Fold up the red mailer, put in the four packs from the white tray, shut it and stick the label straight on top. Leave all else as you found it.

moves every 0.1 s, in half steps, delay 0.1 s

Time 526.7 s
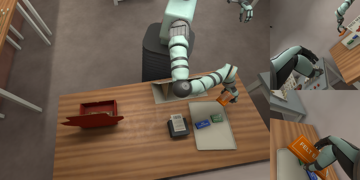C565 R635711332500600500562500421054t513506605i518572606m503573605e550661324 L683680462510587452477549584026t513480605i518441605m503441606e643667567

Rt501512499i499491499m500497499 B499499470
B499498462
Rm500497500 B499498455
Rt501510500i500493500 B498498448
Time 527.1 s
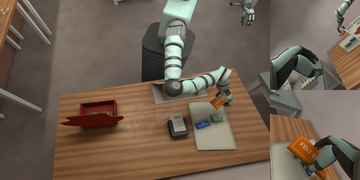C565 R623711326500600500554500416054t513506604i518572605m503573605e538661325 L683680451506587451484549585026t513480605i518441605m503441606e652667559

Rt501508500i500494500m500498500 B498497441
Rt501507500i500495500m500499500 B498497436
B498497430
Rt500507500 B497497426
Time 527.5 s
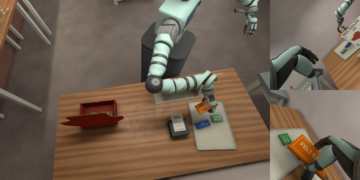C565 R597711318500600500539500408054t513506604i518572605m503573605e513661332 L678680430497587451499549587026t513480605i518441605m503441606e667666541

Rt500508500i500494500 B497496424
B498496422
Rt500509500 B498497419
B497497419
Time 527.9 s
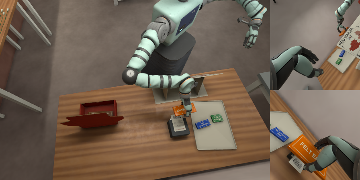C565 R562711313500600500516500401054t513506604i518572605m503573605e483661346 L667680403485587453520549585026t513480605i518441605m503441606e682667514

Rm500498500 B497496421
Ri500493500 B497496423
Rt501509500 B497497425
B498497428
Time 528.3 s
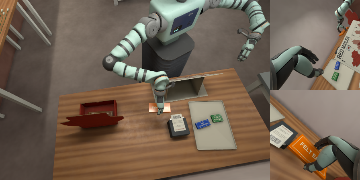C565 R525711317500600500491500400054t512506605i518572605m503573605e457660369 L649680379474587458540549577026t513480605i518441605m503441606e691666483

B498497432
B498497438
B498498444
B499498451
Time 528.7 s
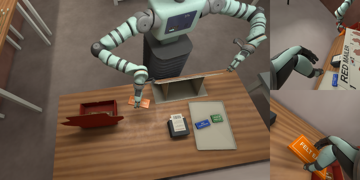C565 R494711328500600500471500404054t513506605i518572605m503573605e439661393 L628680362466587464555549567026t513480605i518441605m503441606e692667455

B499498458
B499498466
B499499474
B499499483
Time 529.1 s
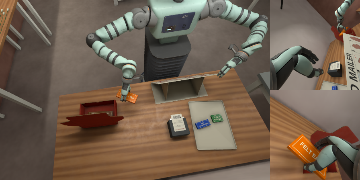C565 R477711338500600500458500409054t513506605i518572605m503573605e431661410 L614680354461587469564549559026t513480605i518441605m503441606e689667438

B500500491
hold
hold
hold
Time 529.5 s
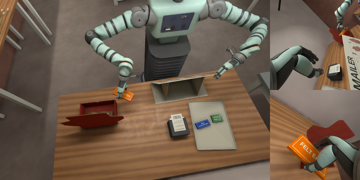C565 R473711341500600500455500411054t513506605i518572605m503573605e429661414 L610680352460587470566549557026t513480605i518441605m503441606e688667433

hold
hold
R482506495500494500500
R460518485500486500500
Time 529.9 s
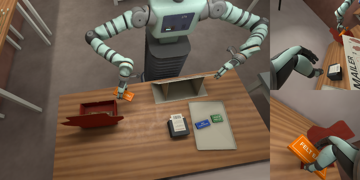C565 R473711341500600500455500411054t513506605i518572605m503573605e429661414 L611680352460587470566549557026t513480605i518441605m503441606e688667433

R433532473500476500500
R411542463499468498500
R399546459499466498500
R396546457498466501500
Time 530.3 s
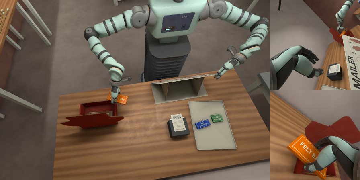C565 R459718335500600501471501404054t513506605i518572605m503573605e427659420 L611680352460587470566549557026t513480605i518441605m503441606e688667433

R397544459498468501500
R398544461498472501500
R404552463498480501500
R417568470498486501500
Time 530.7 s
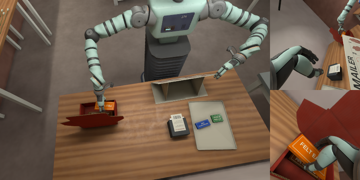C565 R436729326501600501495501400054t513506605i518572605m503573605e428663419 L611680352460587470566549557026t513480605i518441605m503441606e688667433

R450588482
R483602493
R499584498
R504556501
